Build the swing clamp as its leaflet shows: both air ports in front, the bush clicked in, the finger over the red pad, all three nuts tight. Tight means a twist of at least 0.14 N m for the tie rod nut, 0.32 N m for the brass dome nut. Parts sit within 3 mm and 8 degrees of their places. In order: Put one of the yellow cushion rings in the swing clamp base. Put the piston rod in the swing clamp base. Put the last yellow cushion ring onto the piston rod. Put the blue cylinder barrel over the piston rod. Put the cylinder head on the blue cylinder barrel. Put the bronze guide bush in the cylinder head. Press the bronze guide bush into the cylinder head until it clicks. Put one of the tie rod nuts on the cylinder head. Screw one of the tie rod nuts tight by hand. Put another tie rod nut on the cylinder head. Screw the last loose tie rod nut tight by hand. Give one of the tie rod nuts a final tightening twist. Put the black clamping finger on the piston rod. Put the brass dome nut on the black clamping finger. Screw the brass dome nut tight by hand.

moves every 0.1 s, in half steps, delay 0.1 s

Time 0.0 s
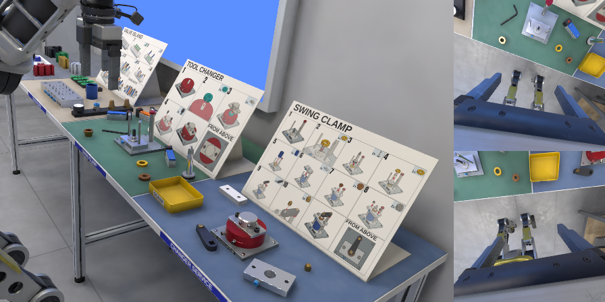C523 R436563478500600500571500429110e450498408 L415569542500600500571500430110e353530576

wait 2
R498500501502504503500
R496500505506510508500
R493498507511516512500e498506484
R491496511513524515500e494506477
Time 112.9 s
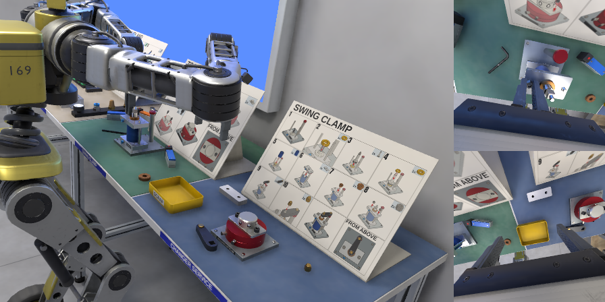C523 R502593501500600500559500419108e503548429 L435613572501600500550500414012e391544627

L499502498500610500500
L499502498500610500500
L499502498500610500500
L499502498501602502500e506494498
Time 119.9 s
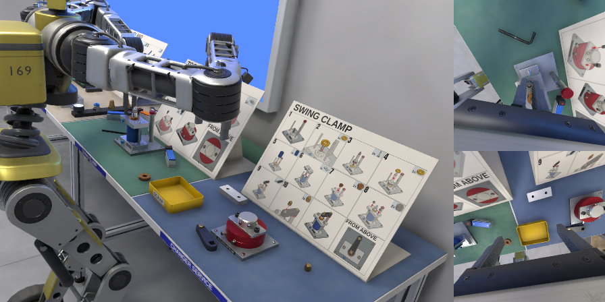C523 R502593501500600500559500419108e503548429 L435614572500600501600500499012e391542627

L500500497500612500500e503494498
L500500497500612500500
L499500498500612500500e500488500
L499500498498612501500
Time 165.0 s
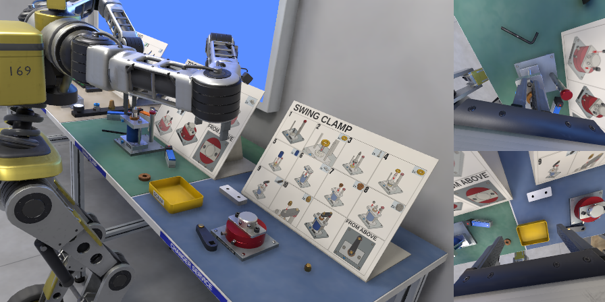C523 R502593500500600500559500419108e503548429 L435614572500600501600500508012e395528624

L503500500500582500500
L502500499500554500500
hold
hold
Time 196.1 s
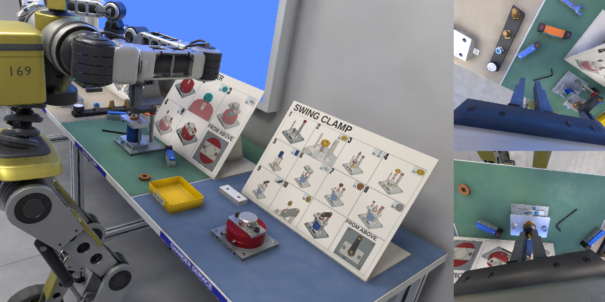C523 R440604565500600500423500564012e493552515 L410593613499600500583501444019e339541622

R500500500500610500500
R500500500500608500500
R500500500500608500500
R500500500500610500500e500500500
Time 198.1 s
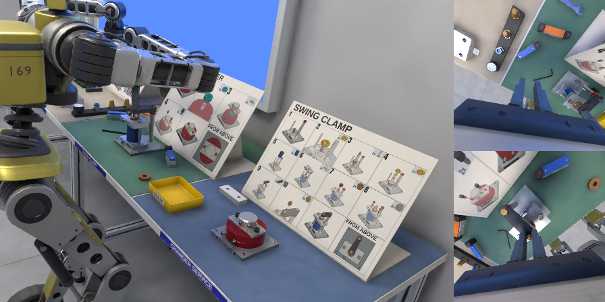C523 R440605565500600500499500400012e492560515 L410593613499600500583501444019e339541622

R500500500500566500500
hold
hold
hold
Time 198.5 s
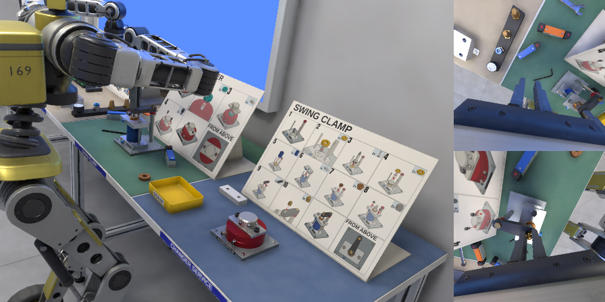C523 R440605565500600500461500408012e491562515 L410593613499600500583501444019e339541622

R500500500500500500510
R500500500500500500509
hold
hold
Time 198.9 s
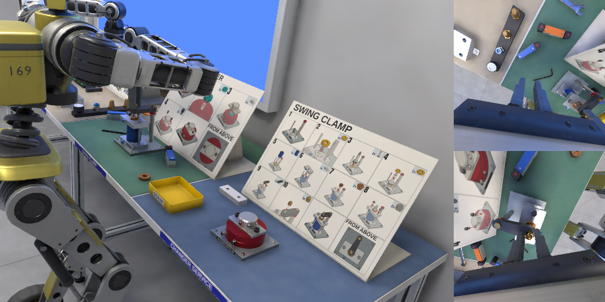C523 R440605565500600500461500408021e491562515 L410593613499600500583501444019e339541622

R500500500500476500500
R500500500500434500500
R500500500500402500500
R500500500500392500500
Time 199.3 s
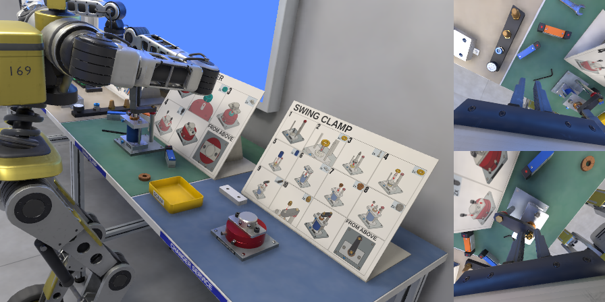C523 R440605565500600500492500400021e491561515 L410593613499600500583501444019e339541622

R500500500500390500500e503484500
R500500500500390500500
R500500500500392500500
R500500500500392500500
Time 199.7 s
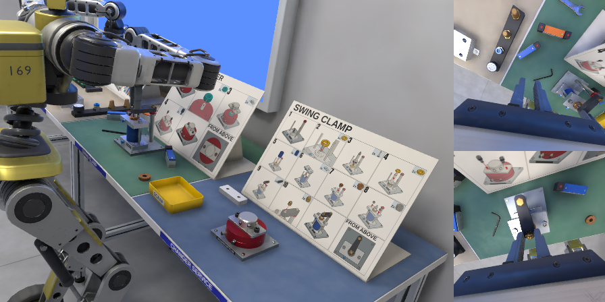C523 R440604565500600500566500425021e492559515 L411593613499600500583501444019e339541622

R500500500500390500500
R500500500500390500500
R500500500499392498500
R500500500499392498500
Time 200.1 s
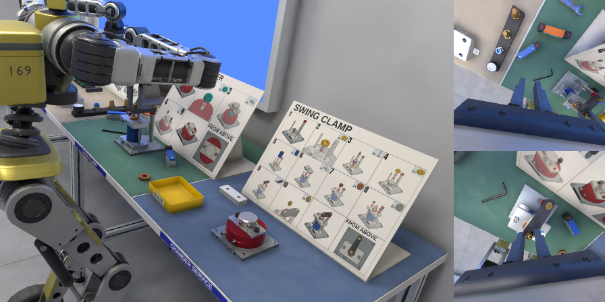C523 R440605565500600500600500496021e492557515 L410593613499600500583501444019e339541622

R500500500500390500500e501484502
R500500500500390500500
R500500500500392500500
R499500498500392500500
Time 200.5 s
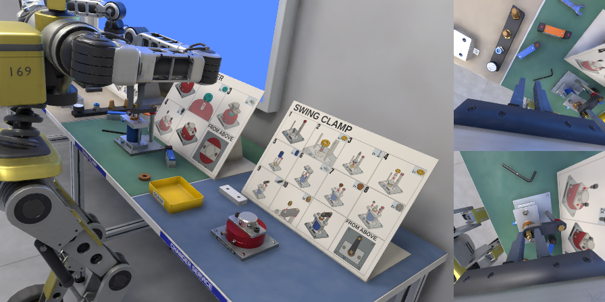C523 R440605565500600500572500569021e493555515 L410593613499600500583501444019e339541622

R500500500500392500500
R500500500500390500500
R500500500500390500500
R500500500500390500500
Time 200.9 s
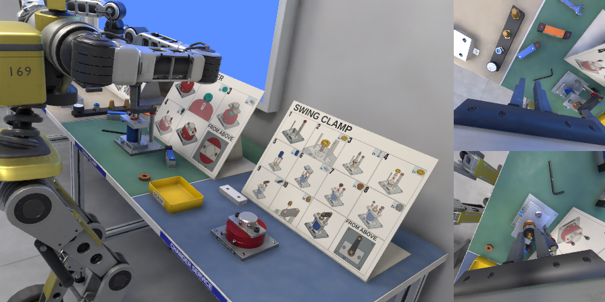C523 R440605565500600500500500600021e493554515 L410593613499600500583500444019e339541622

R500500500500392500500e502492499
R500500500500392500500
R500498500500392500500
R500500500500390500500
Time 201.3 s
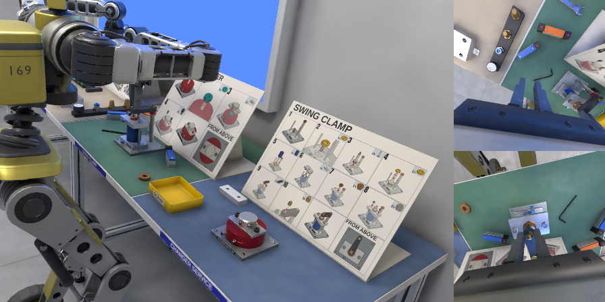C523 R440605565500600500428500570021e493553515 L411593613499600500583501444019e339541622

R500500500500390500500
R500500500500392500500
R500500500500416500500
R500500500500458500500
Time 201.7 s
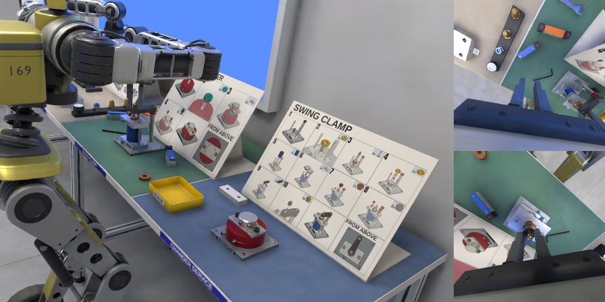C523 R440604565500600500400500498021e493552516 L410593613499600500583501444019e339541622

R500500500500488500500
hold
hold
R500500500500500500479
Re502494499
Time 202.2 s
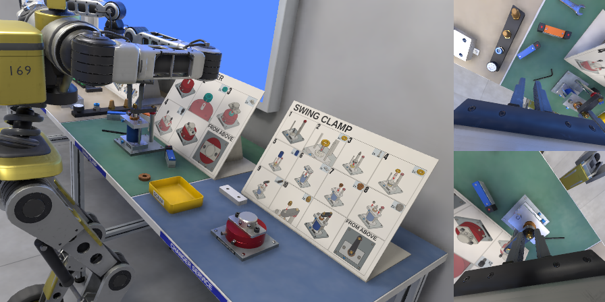C523 R440604565500600500401500487021e493552516 L410593613499600500583501444019e339541622

hold
hold
hold
hold
R500500500500546500500
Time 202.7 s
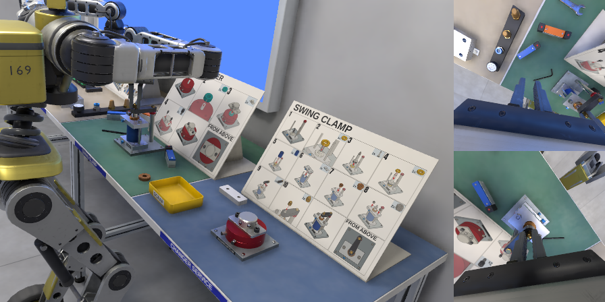C523 R440604565500600500401500487012e493551516 L410593613499600500583501444019e339541622

R500500500500590500500
R500500500500608500500
R500500500500608500500
R500500500500610500500e502498499
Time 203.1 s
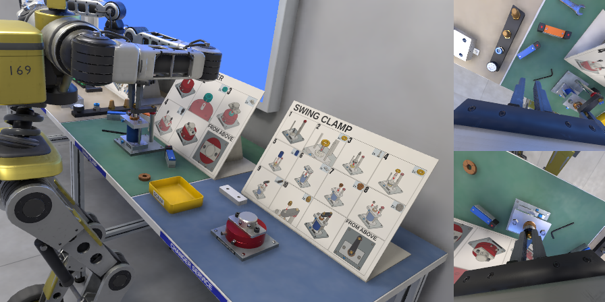C523 R440604565500600500408500538012e493552515 L410593613499600500583501444019e339541622

R500500500500610500500
R500500500500608500500
R500500500500608500500
R500500500500610500500
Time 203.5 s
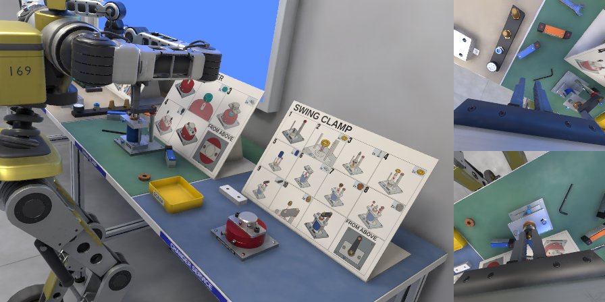C523 R440604565500600500464500593012e493553515 L410593613499600500583500444019e339541622

R500500500500610500500
R502500499500610500500
R502500499500608500500
R502500499500608500500e500500500
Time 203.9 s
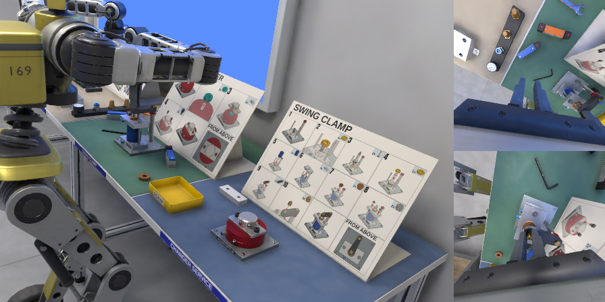C523 R440605565500600500542500591012e493555515 L410593613499600500583500444019e339541622

R502500499500610500500
R502500499500610500500
R502500499498608501500
R500500497498608501500
